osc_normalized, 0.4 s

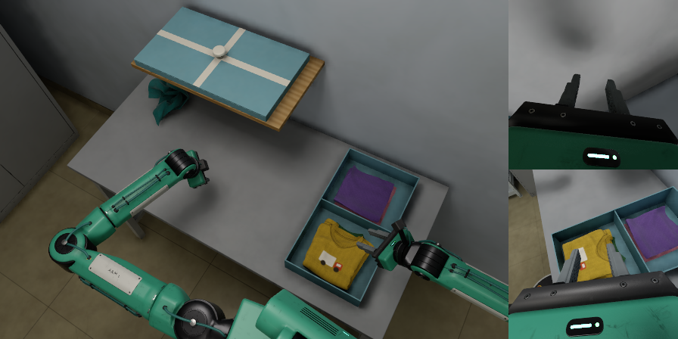R 466 -69 226, 29 73 -62, 93 -37 -1, 43. L 544 500 146, 40 1 -92, 72 62 32, 42. Base. Camera -54 -36 1452, 44 25 -86, 37 -93 -8

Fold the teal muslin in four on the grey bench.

[0.000, 0.000, 0.001, 0.003, -0.012, 0.000, 0.21, 0.001, 0.002, -0.001, 0.000, 0.000, 0.000, 0.23, 0.059, 0.560, -0.051]
